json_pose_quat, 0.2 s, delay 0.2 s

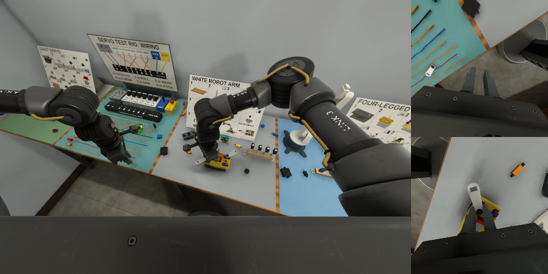R 416 -6 879, 1 0 -100, 88 47 1, 16. L 377 325 947, 0 0 -100, -89 -46 0, 19. Base. Head 0 55. Camera 121 0 1473, 57 0 -82, 0 -100 0
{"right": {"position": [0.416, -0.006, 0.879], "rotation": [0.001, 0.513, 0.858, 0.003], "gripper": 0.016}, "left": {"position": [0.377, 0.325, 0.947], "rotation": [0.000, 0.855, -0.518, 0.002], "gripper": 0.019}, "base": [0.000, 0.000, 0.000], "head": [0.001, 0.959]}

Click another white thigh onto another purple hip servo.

{"right": {"position": [0.417, -0.007, 0.883], "rotation": [0.003, 0.513, 0.858, 0.000], "gripper": 0.000}, "left": {"position": [0.378, 0.325, 0.947], "rotation": [0.001, 0.855, -0.518, 0.002]}}
